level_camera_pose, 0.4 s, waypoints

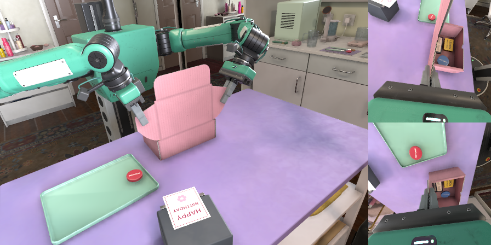R -143 316 586, 27 95 14, -49 1 87, 2. L 99 337 731, -54 77 -35, -54 0 84, 2. Base. Camera 1276, -4 49 87, 100 8 0
R464579397527595514451501587002 L525584433446577465446500584002 B500500500

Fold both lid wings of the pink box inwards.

R463579399530595506476501597004 L523584435457577452426501567004
